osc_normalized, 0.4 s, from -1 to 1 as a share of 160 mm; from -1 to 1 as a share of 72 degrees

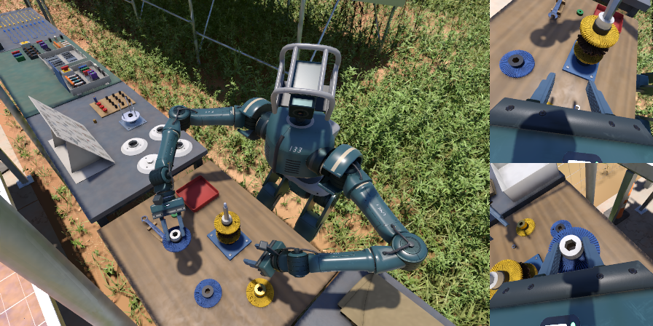R 593 -60 970, 31 69 -65, 91 -41 0, 40. L 429 156 911, 14 -76 -63, -98 -18 0, 58. Base. Camera 748 479 1836, -47 -52 -72, -73 69 -2

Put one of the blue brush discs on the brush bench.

[0.336, -0.086, -0.501, -0.003, -0.007, -0.149, 0.98, -0.147, -0.459, 0.225, 0.000, 0.000, 0.000, -0.06, 0.000, 0.000, 0.000]
